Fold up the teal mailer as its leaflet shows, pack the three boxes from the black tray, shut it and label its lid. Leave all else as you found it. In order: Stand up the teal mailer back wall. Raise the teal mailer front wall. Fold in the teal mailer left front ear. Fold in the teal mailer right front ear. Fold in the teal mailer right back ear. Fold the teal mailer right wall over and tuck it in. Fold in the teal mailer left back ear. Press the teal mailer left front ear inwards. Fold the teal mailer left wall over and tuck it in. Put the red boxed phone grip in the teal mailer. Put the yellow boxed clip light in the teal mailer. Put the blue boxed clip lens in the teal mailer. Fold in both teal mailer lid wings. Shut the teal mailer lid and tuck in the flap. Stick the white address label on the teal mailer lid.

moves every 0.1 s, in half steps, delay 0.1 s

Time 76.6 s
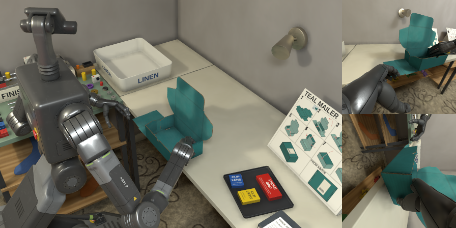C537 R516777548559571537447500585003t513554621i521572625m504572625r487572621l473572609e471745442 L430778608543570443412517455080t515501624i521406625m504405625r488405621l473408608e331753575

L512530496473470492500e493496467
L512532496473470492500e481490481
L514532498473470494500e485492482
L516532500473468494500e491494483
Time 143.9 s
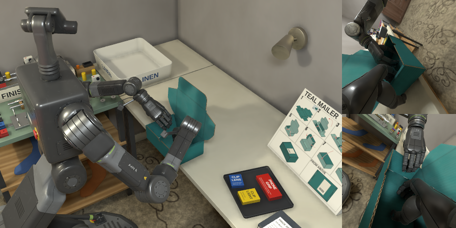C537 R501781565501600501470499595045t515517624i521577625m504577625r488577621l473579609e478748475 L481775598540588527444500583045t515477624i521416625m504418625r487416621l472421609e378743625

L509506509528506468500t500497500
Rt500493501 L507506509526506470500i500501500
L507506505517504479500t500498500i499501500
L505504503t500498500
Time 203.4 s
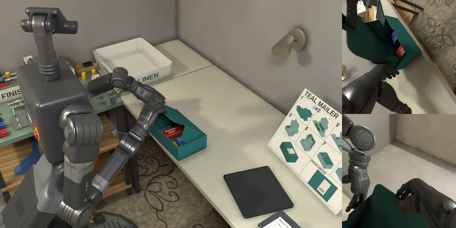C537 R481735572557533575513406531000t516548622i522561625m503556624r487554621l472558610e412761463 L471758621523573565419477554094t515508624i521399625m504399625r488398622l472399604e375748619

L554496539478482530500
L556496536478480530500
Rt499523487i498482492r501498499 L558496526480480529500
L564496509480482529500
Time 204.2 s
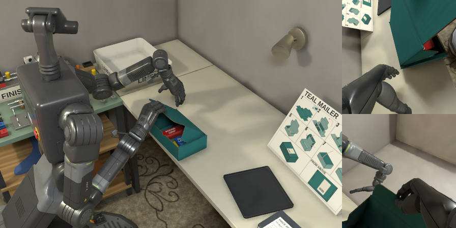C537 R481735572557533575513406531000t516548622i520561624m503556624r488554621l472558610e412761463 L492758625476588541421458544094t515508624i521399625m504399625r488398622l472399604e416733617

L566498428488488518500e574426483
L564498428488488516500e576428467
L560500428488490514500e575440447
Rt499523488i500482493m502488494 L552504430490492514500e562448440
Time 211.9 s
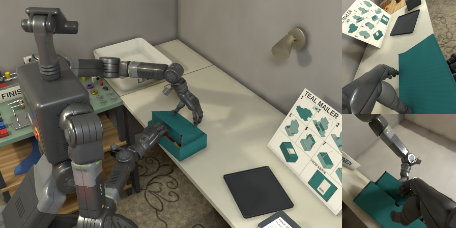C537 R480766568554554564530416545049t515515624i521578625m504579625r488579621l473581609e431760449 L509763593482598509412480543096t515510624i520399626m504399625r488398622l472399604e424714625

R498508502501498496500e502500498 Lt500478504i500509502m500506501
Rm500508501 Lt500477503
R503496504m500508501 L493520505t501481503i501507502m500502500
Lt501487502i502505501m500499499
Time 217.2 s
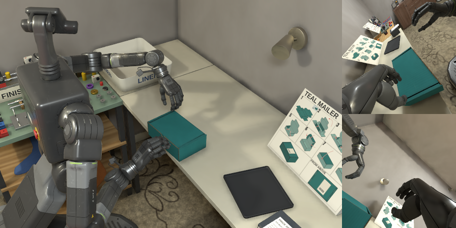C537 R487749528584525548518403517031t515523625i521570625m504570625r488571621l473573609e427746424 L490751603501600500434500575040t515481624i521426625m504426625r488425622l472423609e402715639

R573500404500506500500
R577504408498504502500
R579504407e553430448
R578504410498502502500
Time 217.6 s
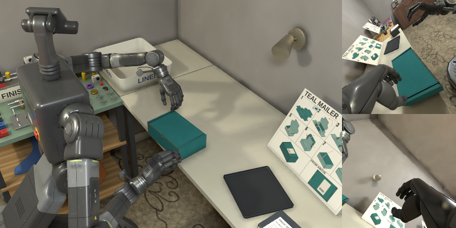C537 R499749508586523546518403515031t515523625i521570625m504570625r488571621l473573609e434734412 L490752603500600500434500575040t515481624i521426625m504426625r488425622l472423609e402715639

R580504409496502503500
R580506409497504505500
R579504407
R577504408498504502500e543438479
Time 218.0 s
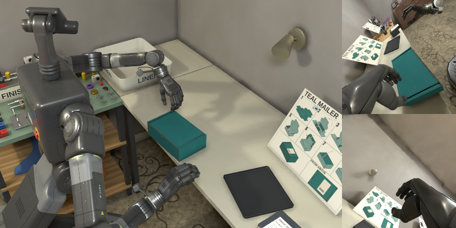C537 R514750491586525545519403517031t515523625i521570625m504570625r488571621l473573609e444720404 L491752603500600500434500575040t515481624i521426625m504426625r488425622l472423609e402715639

R578504410498502502500
R578504410496502503500
R578506410497504505500
R573510408497504505500
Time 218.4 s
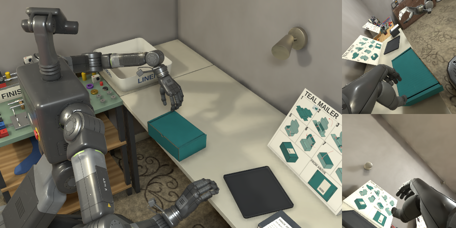C537 R529751473585527545521404518031t515523625i521570625m504570625r488571621l473573609e452709401 L491752602500600500434500575040t515481624i521426625m504426625r488425622l472423609e403715639

R569516407495504507500
R563526406493506509500e523482503
R559534406492506511500
R553542407490506514500
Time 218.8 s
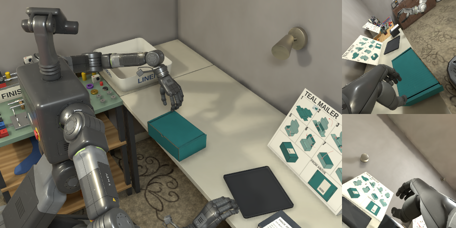C537 R543754455585532542525405520031t515523625i521570625m504570625r488571621l473573609e457704401 L491752602500600500434500575040t515481624i521426625m504426625r488425622l472423609e402715639

R551542408488506516500
R551544408488508516500
R538532430492506511500
R519518463
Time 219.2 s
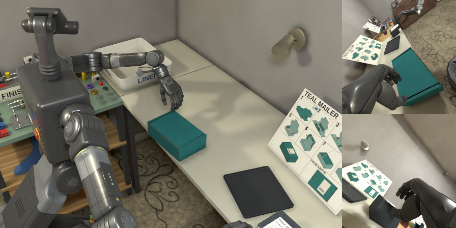C537 R554763437583543537535410525031t515523625i521570625m504570625r488571621l473573609e460706402 L491752602500600500434500575040t515481624i521426625m504426625r488425622l472423609e402715639

hold
R498498502
hold
hold
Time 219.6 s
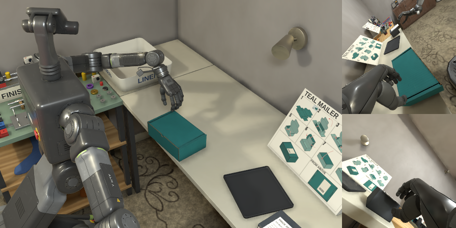C537 R556766432582545535538411526031t515523625i521570625m504570625r488571621l473573609e460708403 L491752602500600500434500575040t515481624i521426625m504426625r488425622l472423609e402715639

hold
R498496502 L498498502
R496494503 L496498503
hold
hold
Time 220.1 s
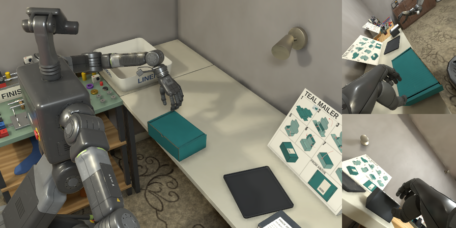C537 R556766432582545535538411526031t515523625i521570625m504570625r488571621l473573609e460707403 L490752603500600500434500575040t515481624i521426625m504426625r488425622l472423609e402715639

L498500502
hold
R505498503
R522498511
R541500518
R550498521
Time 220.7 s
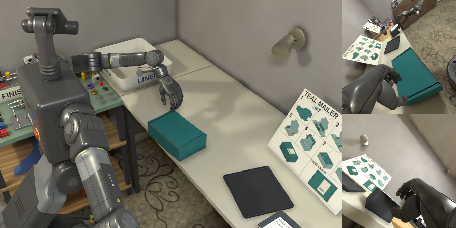C537 R557766432582545535538411526031t515523625i521570625m504570625r488571621l473573609e460708403 L490752603500600500434500575040t515481624i521426625m504426625r488425622l472423609e402715639

R545498520
R537498517
R528498514
R517498508
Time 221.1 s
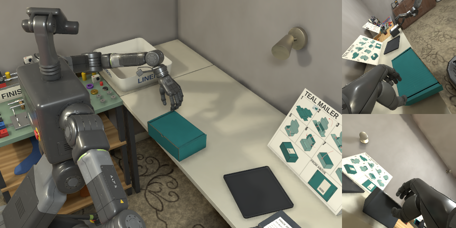C537 R566766436582545535538411526031t515523625i521570625m504570625r488571621l473573609e463714407 L490752603500600500434500575040t515481624i521426625m504426625r488425622l472423609e402715639

hold
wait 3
R498496502t500501500
Rt500506500i500496500m500495500r500495500l500495500
hold
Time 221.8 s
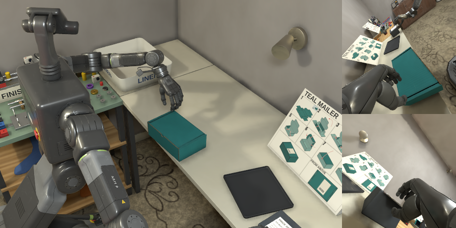C537 R569766437582545535538411526031t515524625i521570625m504570625r488571621l473573609e464716408 L490752603500600500434500575040t515481624i521426625m504426625r488425622l472423609e402715639

Rt500505500i500496500m500495500r500495500l500495500
Rt500505500i500496500m500495500r500495500l500496500
Ri500496500m500495500r500495500l500496500
Rt499505500i500496500m500495500r500495500l500496500
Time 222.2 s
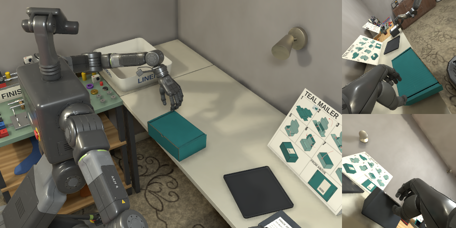C537 R569766437582545535538411526021t516529625i521566625m504565625r488566621l473568609e464716408 L490752603500600500434500575040t515481624i521426625m504426625r488425622l472423609e402715639

Rt499505500i500496500m500495500r500495500l500496500
Rt500505500i500496500m500495500r500495500l499496500
Rt500505500i500495500m500495500r500495500l499496500
Rt500505500i500495500m500495500r500495500l500496500
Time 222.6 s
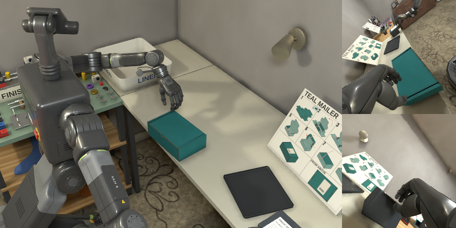C537 R569766437582545535538411526008t515536625i521560625m504557625r487559622l473562609e464716408 L490752603500600500434500575040t515481624i521426625m504426625r488425622l472423609e402715639

Rt500505500i500495500m500495500r500495500l500495500
Rt500505500i500495500m500498500r500495500l500495500
Rt500503499i500497500l500495500
Rt501507498i500498499m500498499r500496500l500494500
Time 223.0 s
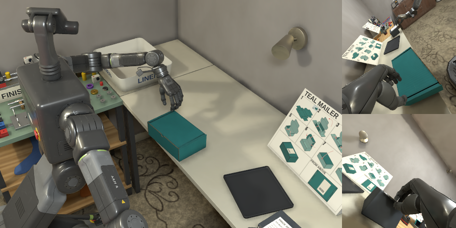C537 R569766437582545535538411526000t515539625i521555626m504554626r487553622l472557609e464715408 L490752603500600500434500575040t515481624i521426625m504426625r488425622l472423609e402715639

Rt501511496i500496498m500496498
Rt501513495i500494497m500495497r500498499
Rr501497499
hold
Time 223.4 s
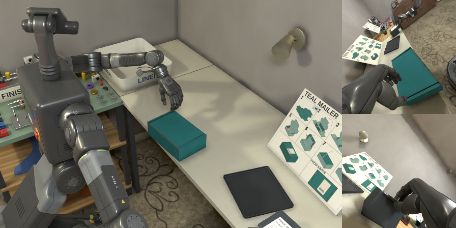C537 R569766437582545535537411526000t515541625i521555625m504554626r487551622l472551609e464715408 L490752603500600500434500575040t515481624i521426625m504426625r488425622l472423609e402715639

Ri499494498
Rm500495498
hold
R498496502
R500482502504500497500
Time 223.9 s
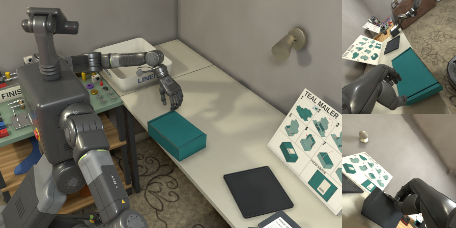C537 R569766437582545535537411527000t515541624i521555625m504553626r488550622l472551609e464716408 L490752603500600500434500575040t515481624i521426625m504426625r488425622l472423609e402715639

R505464503505500493500
R509446505506500489500
R511436506508500489500
R509428507508500489500
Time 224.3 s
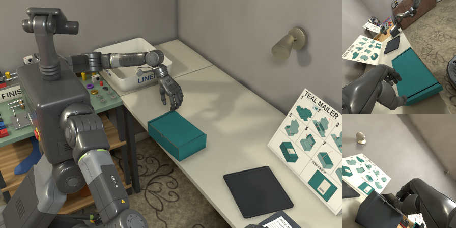C537 R570760437584541536534409524000t515542624i521554625m504552625r488548621l472551609e464714408 L490752603500600500434500575040t515481624i521426625m504426625r488425622l472423609e402715639

R501424508508500489500e506454485
R483422521504498489500
R464434542503498492500
R450460574
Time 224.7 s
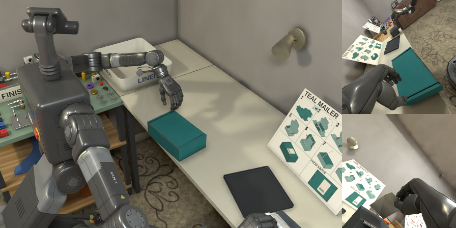C537 R570746439587533538527406520000t515542624i521554625m504552625r488548621l472551609e465705405 L490752603500600500434500575040t515481624i521426625m504426625r488425622l472423609e402715639

R442482598499498496500
R441496608
R441498608e484524498
R441496608500498498500e484534502
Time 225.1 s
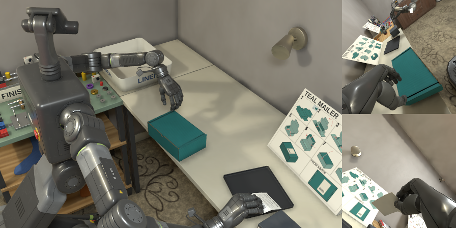C537 R560742456587531538525405520000t515542624i521554625m504552625r488548621l472551609e464699402 L490752603500600500434500575040t515481624i521426625m504426625r488425622l472423609e402715639

R439496608498496498500e482542505
R441498608498496498500e477556509
R441500608e478566515
R441498610499496496500
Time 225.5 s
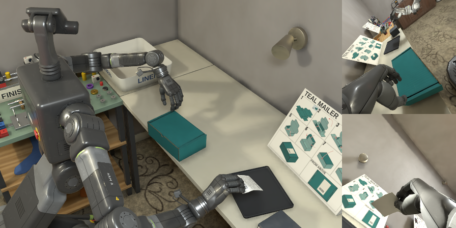C537 R549741476587530539524405521000t515542624i521554625m504552625r488548621l472551609e460707403 L490752603500600500434500575040t515481624i521426625m504426625r488425622l472423609e402715639

R439500610
R441498608498496498500
R441498608498496498500t500510497i500494498
R441498608e484580553
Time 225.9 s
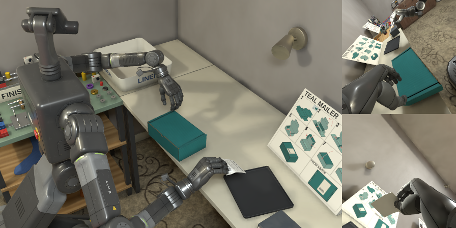C537 R537741497587529540522405522000t515542624i521554625m504552625r488548621l472551609e455723409 L490752603500600500434500575040t515481624i521426625m504426625r488425622l472423609e402715639

R439500610498496498500
R441498610
R441498608498496498500
R441498606
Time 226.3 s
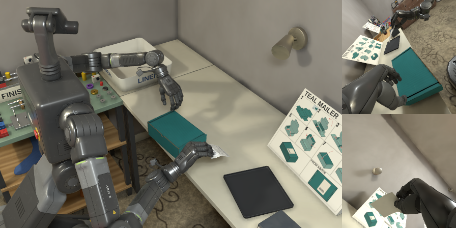C537 R526741518587529541521405523000t515543624i521555625m504553625r488548621l472551609e451739420 L490752603500600500434500575040t515481624i521426625m504426625r488425622l472423609e402715639

R441500608500496498500
R441498608499498496500
R441500608e481550592
R441500608498496498500e481544594
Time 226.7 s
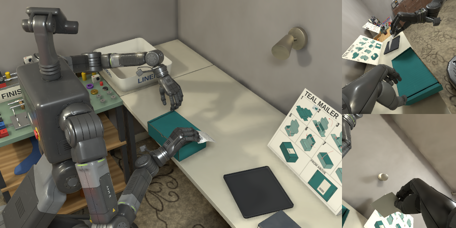C537 R515741539586528542519405524000t515543624i521555625m504553625r488548621l472551609e446753437 L490752603500600500434500575040t515481624i521426625m504426625r488425622l472423609e402715639

R443500605e481536592
R446506597t500509497i499493497
R446512587500498498500
R450522574
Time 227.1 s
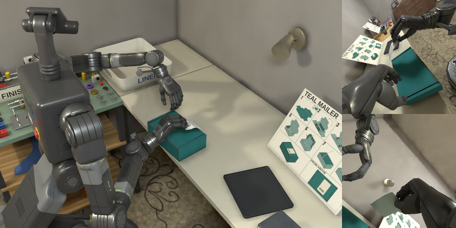C537 R504742560586527543518405525000t515543624i521554625m504553625r488548621l472551609e441761455 L490752603500600500434500575040t515481624i521426625m504426625r488425622l472423609e402715639

R458526559
R475518534
R490508512
hold
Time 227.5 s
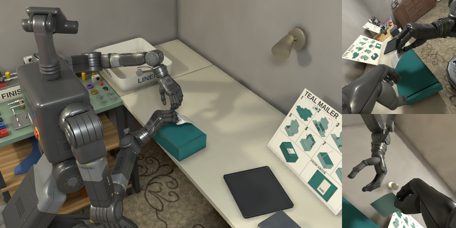C537 R496746572586527543516405526000t515543624i521554625m504553625r488548621l472551609e438763466 L490752603500600500434500575040t515481624i521426625m504426625r488425622l472423609e402715639

hold
hold
hold
R499500496
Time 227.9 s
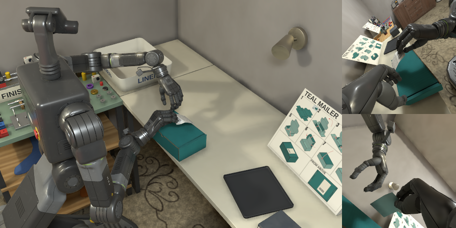C537 R495746572586527543517405526000t515543624i521554625m504553625r488548621l472551609e438763466 L490752603500600500434500575040t515481624i521426625m504426625r488425622l472423609e402715639

R501500494
hold
hold
hold
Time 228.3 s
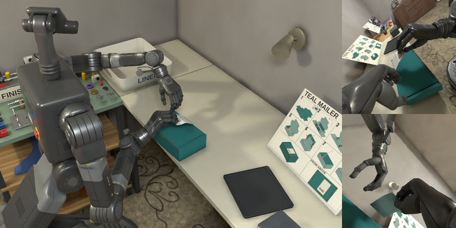C537 R496746571586527543517405526000t515543624i521554625m504553625r488548621l472551609e438763466 L490752603500600500434500575040t515481624i521426625m504426625r488425622l472423609e402715639

R498514500498500498500
R496528503495498497500
R498534502494498499500
R498532498494500503500 L503500493
R495530497493500509500e493500495 L520506473
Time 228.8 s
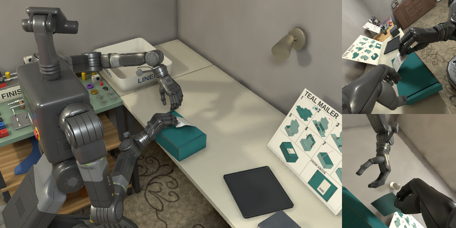C537 R495751572586527543515405528000t515543624i521554625m504553625r488548621l472551609e438763465 L490752603500600500434500575040t515481624i521426625m504426625r488425622l472423609e402715639

R493528493490500514500e485500494 L539514450
R493524493488500518500 L553518436500502500500
R493522491487500520500 L555520435
R495518493487500520500e475502498 L546522443502500502500
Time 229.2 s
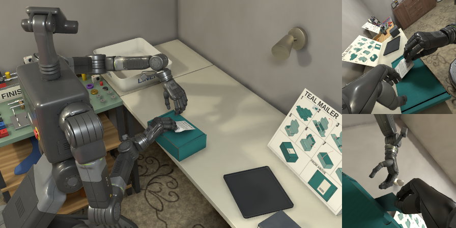C537 R494757571584536541523409534000t515543624i521554625m504553625r488548621l472551609e436763464 L496754596500600500434500575040t515481624i521426625m504426625r488425622l472423609e409716635

R495514495486500516500e488500498 L536528454505500503500
R497508496491500509500 L524530468507500503500
R498502498 L515532480507500503500
L506520489
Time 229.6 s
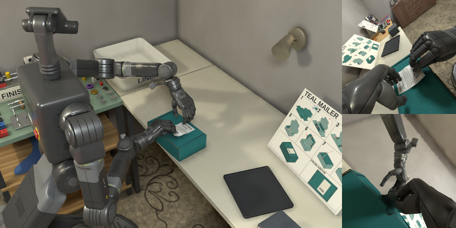C537 R493760570579548538532414541000t515543624i521554625m504553625r488548621l472551609e432763464 L503759587498600502435498576040t515481624i521426625m504426626r488425622l472423609e418718628

L501510496502500502500
hold
hold
hold
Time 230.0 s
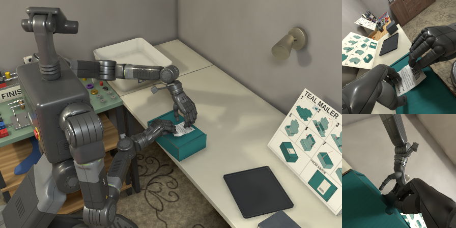C537 R493761570579548538533415541000t515543624i521554625m504553625r488548621l472551609e432763464 L505763586496600504434495575040t515481624i521426625m504426625r488425622l472423609e419718626

hold
R498498500 L500498498
R498498502
hold
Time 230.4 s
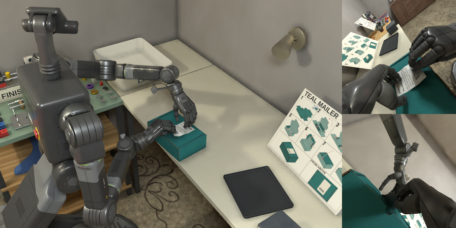C537 R493761570579548538533415541000t515542624i521554625m504553625r488548621l472551609e432763464 L505763586497600504435495575040t515481624i521426625m504426625r488425622l472423609e419718626

hold
hold
hold
R500498498 L500502498
L500506498
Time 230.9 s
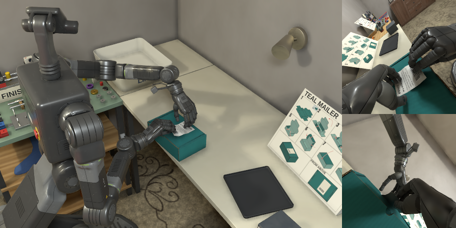C537 R493761570579548538533415541000t515543624i521554625m504553625r488548621l472551609e432763464 L505763585497600504435495575040t515481624i521426625m504426625r488425622l472423609e419718626

L498512498
L498514500
hold
Lm500497501
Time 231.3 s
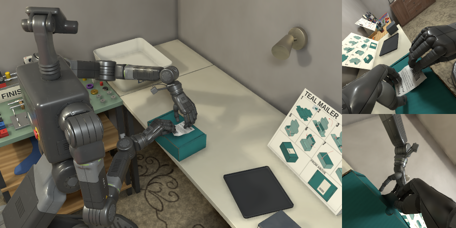C537 R493760570579548538532415541000t515542624i521554625m504553625r488548621l472551609e432763464 L505763585497600504435496575039t515481624i521427625m504427625r488425622l472423609e419719626

Li500498501
hold
Lm500496501
Rt500505499i500496499m500498499 L498514500i500497500
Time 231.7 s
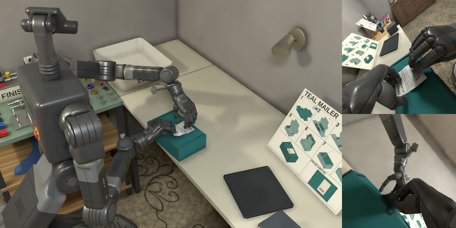C537 R493760570579548538532415541000t515542624i521554625m504553625r488548621l472551609e432763464 L505763585498600503435496575039t515481624i521427625m504427625r488425622l472423609e419719626

Rt500501500i500499500m500499500 Lm500496501
Rt500499500i500501500m500501500r500501500l500501500
Rt500498500i500502500m500502500r500502500l500502500 Li500496501
Rt500498500i500503500m500503500r500503500l500503500 Lm500496502
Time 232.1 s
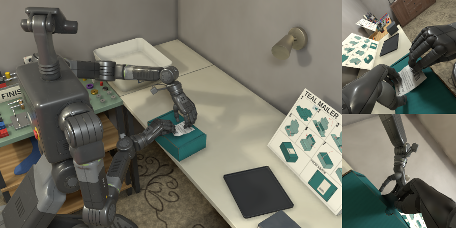C537 R493760570579548538532415541000t515541625i521555626m504553626r488548621l472551609e432763464 L505763585498600503434496575039t515481624i521427625m504427624r488425622l472423609e419719626

Rt500497500i500503500m500503500r500504500l500504500 Lm500495502
Rt500490500i500508500m500508500r500509500l500510500
Rt500489499i500505500r500510500 Li501496501
Rt500490499i500503500r500510500l499508500 Li501495501
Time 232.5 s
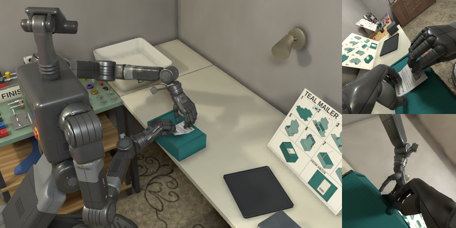C537 R493760570579548538532415541006t515537625i521559625m504557626r488553621l472556609e432763464 L505763585498600503434496575039t515481624i521427625m504426625r488425622l472423609e419719626

Rt499493499l500505500 L498514500
Rt499496499
Rr499501500 Li500495501m499495502
Rt498499500 L498512500
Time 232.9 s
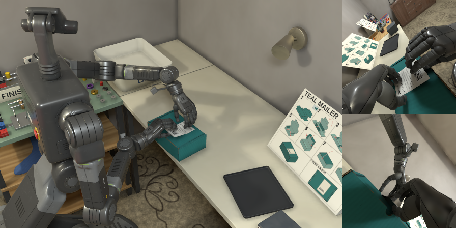C537 R493760570579548538532415541019t516528624i521562625m504563626r488563621l472565609e432763464 L505763585498600503434496575039t515481624i521427625m504426625r488425622l472423609e419719626

Rt498500500 Lm499494502
Rt498501500 Li500495501
Rt498501500 Li500495501m499495502
Rt498501501
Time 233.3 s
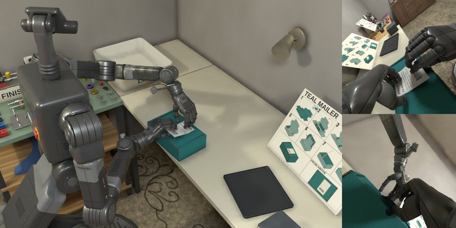C537 R493760570579548538532415541019t515529624i521562625m504563626r487563621l473565609e432763464 L505763585498600503435496576040t515481624i521426625m504426625r488425622l472423609e419719626

R500500498t498502501
R493500493 Lm500495502
R486498486 Li501495500
R479498483t500501500
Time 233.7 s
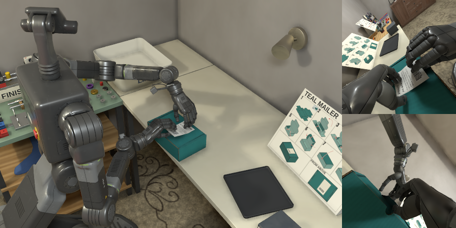C537 R492760570579548538532415541017t514531625i521562625m504563626r487563621l473565609e432763464 L505763585498600503435496576040t515481624i521426626m504426625r488425622l472423609e419719626

R479496481 Li501494500
R482492472
R488484459t501500500 Li500497500
R507476440
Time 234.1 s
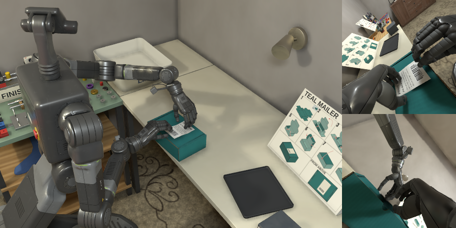C537 R487759565579548538532415541016t514531625i521562625m504563626r487563621l473565609e429762459 L505763585498600503435496575041t515481624i522423625m504426625r488425622l472423609e419719626

R528472427 Li500499501
R548472416 Li499500501
R560474414e539468420 Li499501501
R568474413e546462416
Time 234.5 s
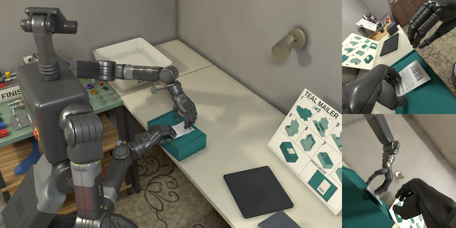C537 R493754551579548538532415541016t515531625i521562625m504563626r487563621l473565609e430759447 L505763585498600503434496575041t515481624i521423626m504426625r488425622l472423609e419719626

R565476418 Li500501500
R542484445
R519492477 Li500501500
Lm500494502
